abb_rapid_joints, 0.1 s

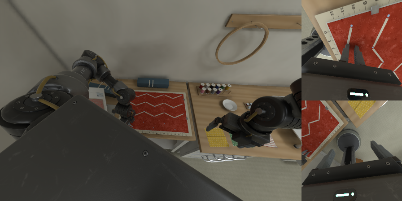R joints 107 24 -93 141 -80 12 -151, 355 -155 1108, 0 0 -100, 0 -100 0, 110. L joints 68 47 -122 132 -61 -44 -101, 265 310 830, 2 3 -100, 100 2 2, 16. Torso joints 836. Base. Head 32 56. Camera 112 37 1520, 47 30 -83, 53 -85 0
T_ROB_R: MoveAbsJ [107.1,23.5,-93.2,141.4,-79.8,12.4,-151.5], vmax, fine, tool0;
T_ROB_R: g_MoveTo 110.0;
T_ROB_L: MoveAbsJ [68.2,47.4,-122.3,131.7,-61.3,-43.9,-100.6], vmax, fine, tool0;
T_ROB_L: g_MoveTo 16.1;
Set_torso [835.9];
Set_base [0.0,0.0,0.0];
Set_head [32.0,56.0];

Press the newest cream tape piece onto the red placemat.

T_ROB_R: MoveAbsJ [106.9,23.6,-93.3,141.3,-79.9,12.2,-151.6], vmax, fine, tool0;
T_ROB_L: MoveAbsJ [67.6,52.3,-122.4,130.0,-57.0,-43.2,-109.0], vmax, fine, tool0;
Set_torso [837.0];
